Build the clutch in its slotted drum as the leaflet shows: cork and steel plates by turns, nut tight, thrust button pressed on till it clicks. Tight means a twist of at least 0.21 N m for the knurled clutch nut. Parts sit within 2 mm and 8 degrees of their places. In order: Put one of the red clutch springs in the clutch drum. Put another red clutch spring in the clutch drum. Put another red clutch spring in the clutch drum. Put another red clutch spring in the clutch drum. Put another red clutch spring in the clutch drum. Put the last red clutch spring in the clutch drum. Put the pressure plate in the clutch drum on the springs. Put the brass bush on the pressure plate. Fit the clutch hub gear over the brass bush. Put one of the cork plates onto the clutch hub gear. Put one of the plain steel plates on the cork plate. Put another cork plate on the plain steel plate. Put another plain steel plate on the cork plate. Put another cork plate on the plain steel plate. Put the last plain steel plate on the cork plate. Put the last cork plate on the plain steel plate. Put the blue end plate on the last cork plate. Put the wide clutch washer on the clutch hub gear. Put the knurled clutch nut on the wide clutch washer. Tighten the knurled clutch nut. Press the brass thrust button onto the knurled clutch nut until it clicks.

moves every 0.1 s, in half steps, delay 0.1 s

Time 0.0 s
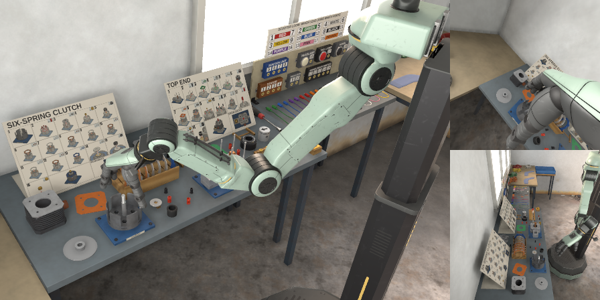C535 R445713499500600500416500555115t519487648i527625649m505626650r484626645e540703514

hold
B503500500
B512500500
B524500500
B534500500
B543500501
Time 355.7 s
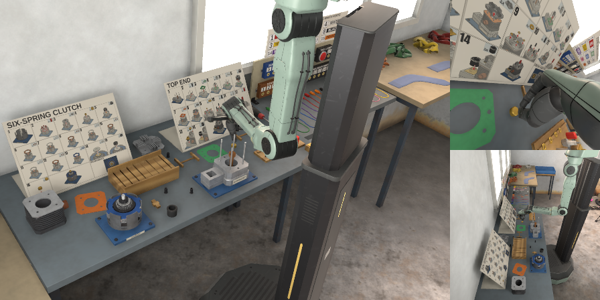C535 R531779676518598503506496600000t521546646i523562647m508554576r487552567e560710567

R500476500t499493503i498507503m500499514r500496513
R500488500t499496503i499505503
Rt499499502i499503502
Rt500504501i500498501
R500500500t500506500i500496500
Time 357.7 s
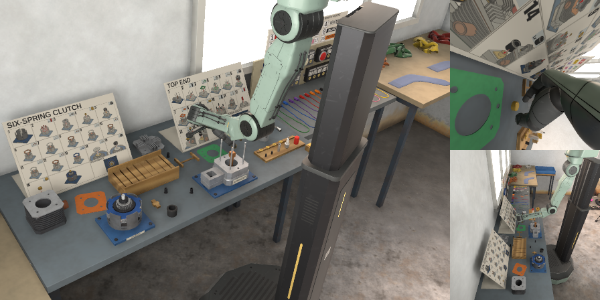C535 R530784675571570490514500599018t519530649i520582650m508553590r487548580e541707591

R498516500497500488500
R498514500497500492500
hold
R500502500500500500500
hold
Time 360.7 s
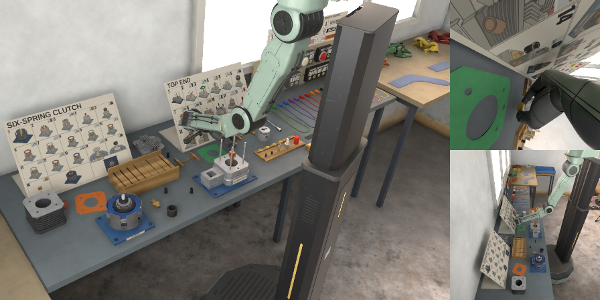C535 R530785675578562489514500599009t519536648i521574650m509553577r486551569e535705596

R500482500
R500468500
R500462500
R502462500
R502462500
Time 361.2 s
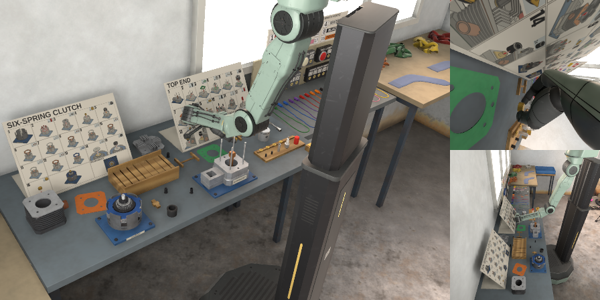C535 R530777675578562489514500599009t519536648i521574650m509553577r486551569e538706593

R500468500t501507498
R500482500
hold
Rt501506499
hold
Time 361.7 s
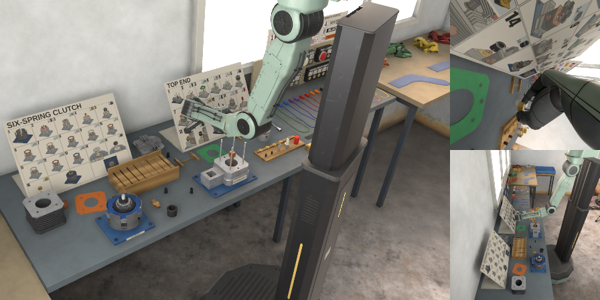C535 R530773676578562489514500599008t519536648i521574650m509553577r486551569e539707591

R500496500t501507499
R500476498
R498456496
R493440489500496500500
R484436475500492498500t501508498i501492498r500500499
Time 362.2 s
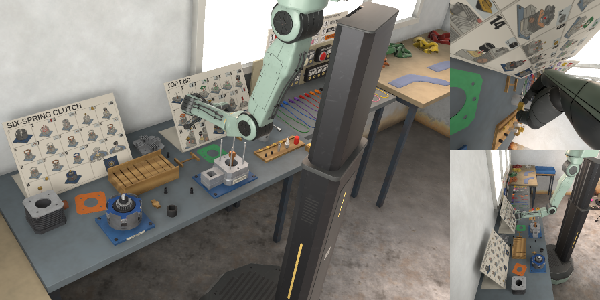C535 R529764674578562490513500599009t520536649i521574650m509554577r486551569e542708589

R464454449500484498500
R446476422500476498500t501510498i501491498m500500499
R439488411500472498500t502511497i502489497
R437490411500472498500t502512497i502488497
R439492413500474500500t502514496i502486496
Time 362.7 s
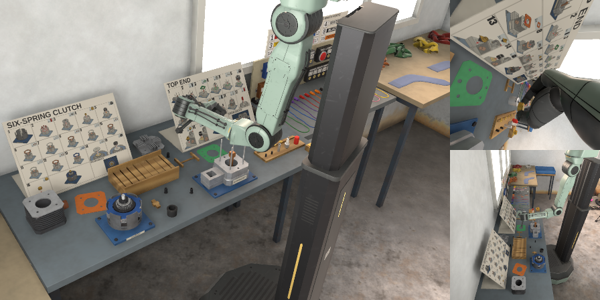C535 R515756655578562509490499599008t520537648i521574650m509553576r486551568e549710577

R439492413500474500500t501515496i502484495r500500499
R439492411498472500500
R437490411498472500500
R439490411498474500500t502515496
R439490413498474500500
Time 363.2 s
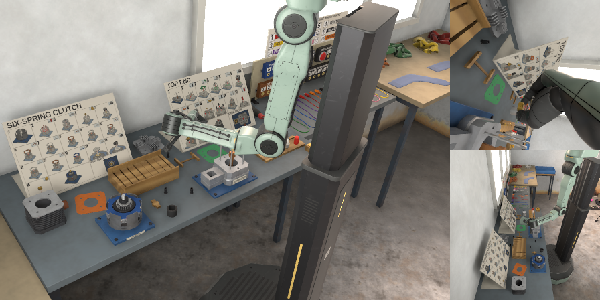C535 R497753632573562530463498593007t520537648i521574650m509553576r487551567e554710572

R439492413498474500500
R439492413498472500500
R439490411498472500500
R437490411498474500500
R439490413498474500500
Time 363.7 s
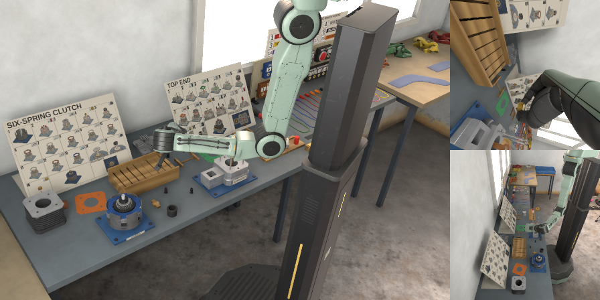C535 R480750608562561549440498580007t520537648i521574650m509553576r487551567e550710570

R439490413498472500500
R439490413498472500500
R439490413500472502500
R439490413500472502500
R439490413498472500500
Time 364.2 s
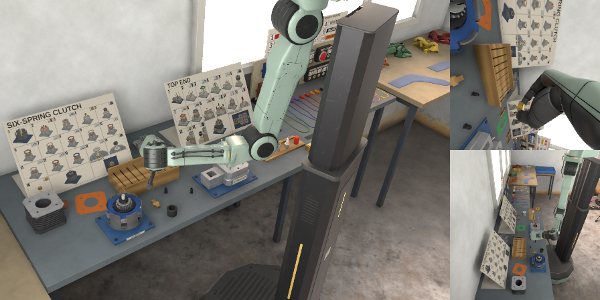C535 R463747585546561564420497560007t520537648i521574650m509553576r487551567e541709565

R439490413498472500500
R441490413498472500500
R441490413498470502500
R439488413498470502500
R439488415498472500500
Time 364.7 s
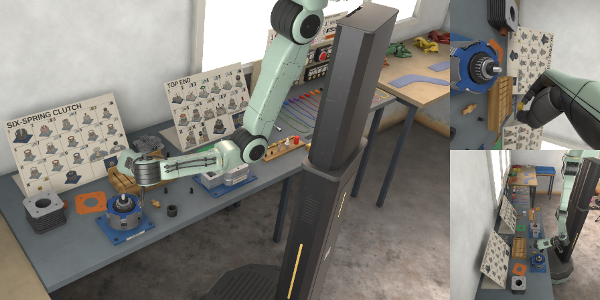C535 R447744563529561573408497539007t520537648i521574650m509553576r487551567e534707557

R443494418498472500500
R457516437498478502500
R473538460498486502500
R486546481
R496542494
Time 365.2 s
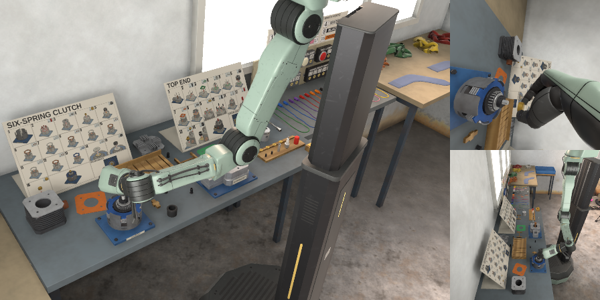C535 R434750547515562577402497521007t520537648i521574650m509553576r487551567e526703549

R498526500498498500500
hold
Rt502513496i502487496
Rt501508498i501492498m500501499
R500502500t501506498i501493498m500501500
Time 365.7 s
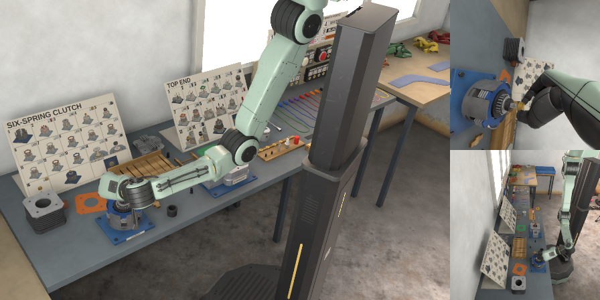C535 R434753547514562577402497520008t520537648i521574650m509554576r487551567e526703549

R502508498r500500501
R502514496
R500514498
R500510500
R500506500
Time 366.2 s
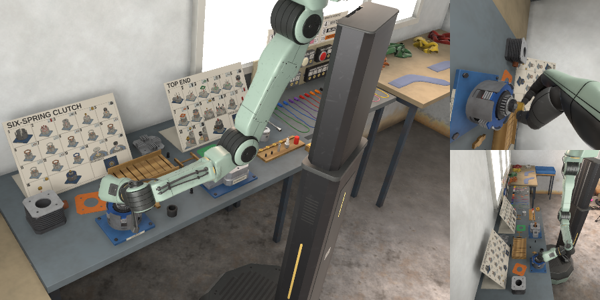C535 R434756546514562577402497520009t520536648i521574650m509554576r486551568e525702548

hold
hold
R502500500t501509498i501492498m500499501
R500502500t501511498i502489497
R500506500
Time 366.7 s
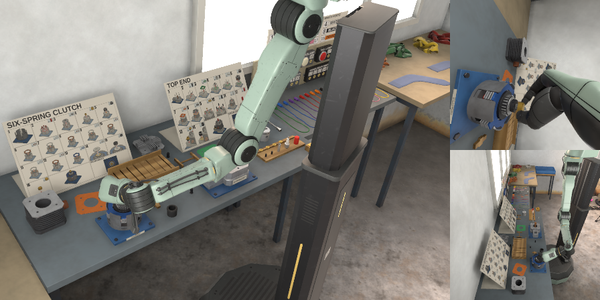C535 R434756546514562577402497520008t520537648i521574650m509554577r486551568e525702548

R500506500t502511497m500500499
R500508500t503513497i502487496r500500499
R500510500t503515496i502484495
R500512500t504517495i503482494
R502514500t505520494i504480493
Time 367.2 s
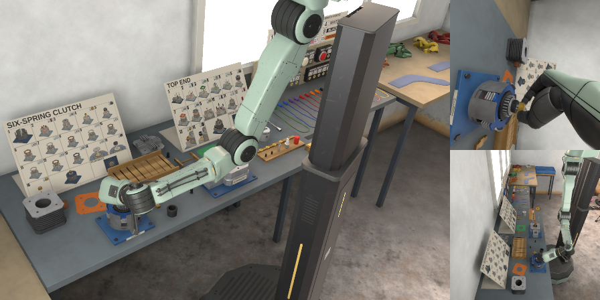C535 R434757546514562577402497520007t518537648i521574650m509554576r487551567e525702548

Rt506522493i504478492
Rt507524492i504475491
R500508502
Rt508524492
Ri504476491
R500504502
R500500502
R500496502
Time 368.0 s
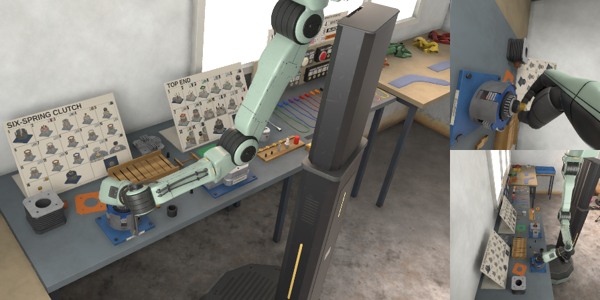C535 R434758546514562577402497520007t517538648i521574650m509554576r487551567e525702548

R500494502
R500494500
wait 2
R500498500t505519494i503482494
Rt502506498i501494498
R502482500t499500500i500501500
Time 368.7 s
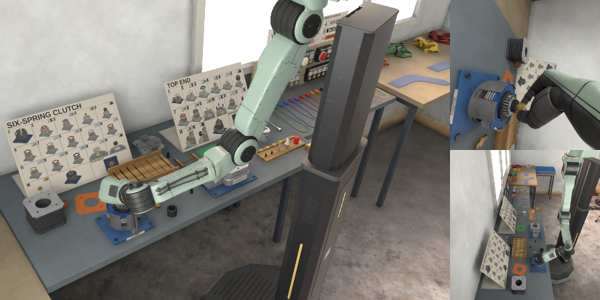C535 R434757546514562577402497520007t519537648i521574650m509554576r487551567e525702548

R502466500498500502500
R500458500490500503500t499500500
R500462504480502504500t500496500i499504500m500499505r500498505
R500464506472502504500t501493500i499507500r500499506
R500464506468502505500t501490500i499510500m499499509r500500508
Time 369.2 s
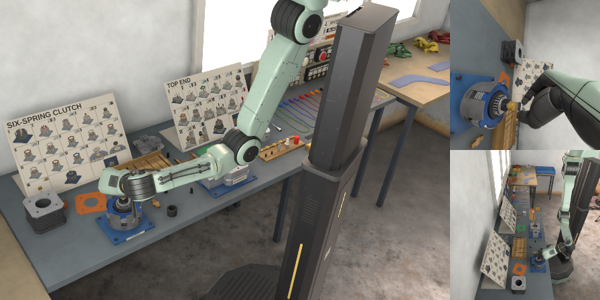C535 R434748546513571569402497521010t519536648i521576650m509553578r487550569e529705552

R501462508468504505500t500489501i499511500m499500506r500499507
R500462506468504505500t500490501i499510500r500499506
R500466506470502504500t500494500m500500503r500498504
R500470506474502504500m500500503
R500476504480502504500
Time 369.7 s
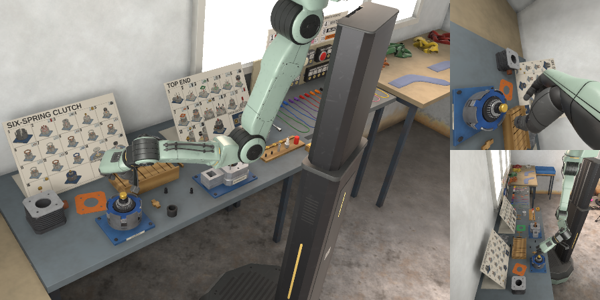C535 R434739547510589545403499523030t519522649i519590650m508552586r487549579e533706558

R500484504486502501500m500500503
R500494502492500501500
R500498500
hold
hold
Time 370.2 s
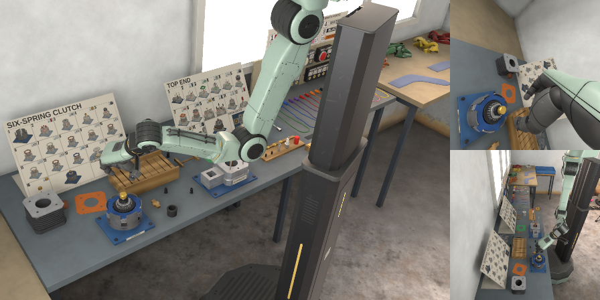C535 R434736547509593536403500524030t519522648i519591650m508552589r487548579e533707559

hold
hold
hold
hold
hold
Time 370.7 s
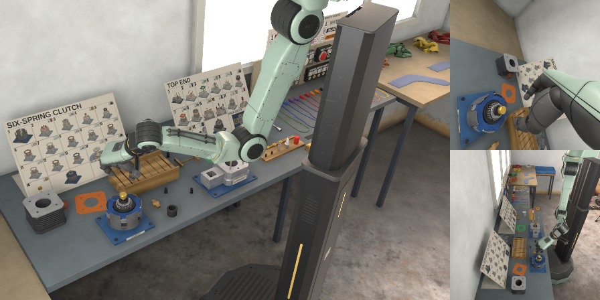C535 R434736547509593536403500524030t519522648i519591650m508552589r487548579e533707559

hold
hold
hold
hold
hold
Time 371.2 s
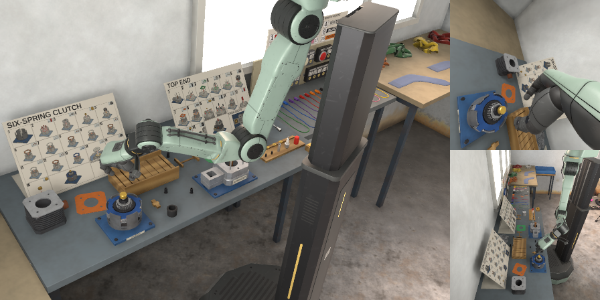C535 R434736547509593536403500524030t519522648i519591650m508552589r487548579e533707559

done
